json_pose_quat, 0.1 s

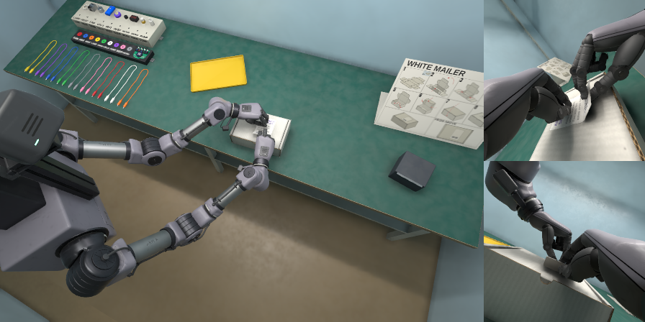R 702 -26 103, 50 63 -60, 50 35 79, 0, tips 15 44 123, 21 54 125, 5 55 124, -12 43 55, -28 40 50. L 743 13 101, 40 -31 -87, -69 52 -50, 0, tips 15 -42 123, 21 -52 125, 5 -49 125, -12 -41 60, -27 -39 54. Base. Camera 410 -473 1109, 14 37 -92, 82 -57 -10
{"right": {"position": [0.702, -0.026, 0.103], "rotation": [0.109, 0.369, 0.813, 0.436], "gripper": 0.000, "thumb": [0.015, 0.044, 0.123], "index": [0.021, 0.054, 0.125], "middle": [0.005, 0.055, 0.124], "ring": [-0.012, 0.043, 0.055], "little": [-0.028, 0.040, 0.050]}, "left": {"position": [0.743, 0.013, 0.101], "rotation": [0.114, -0.428, 0.866, -0.233], "gripper": 0.000, "thumb": [0.015, -0.042, 0.123], "index": [0.021, -0.052, 0.125], "middle": [0.005, -0.049, 0.125], "ring": [-0.012, -0.041, 0.060], "little": [-0.027, -0.039, 0.054]}, "base": [0.000, 0.000, 0.000]}

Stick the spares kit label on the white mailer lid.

{"right": {"position": [0.702, -0.026, 0.104], "rotation": [0.109, 0.369, 0.813, 0.437], "gripper": 0.001, "thumb": [0.018, 0.058, 0.118], "index": [0.020, 0.042, 0.119], "middle": [0.005, 0.049, 0.121], "ring": [-0.012, 0.042, 0.056], "little": [-0.028, 0.041, 0.050]}, "left": {"position": [0.742, 0.013, 0.086], "rotation": [0.114, -0.428, 0.866, -0.232], "thumb": [0.016, -0.050, 0.120], "index": [0.020, -0.046, 0.123], "middle": [0.005, -0.046, 0.123], "ring": [-0.011, -0.041, 0.060], "little": [-0.027, -0.038, 0.055]}}
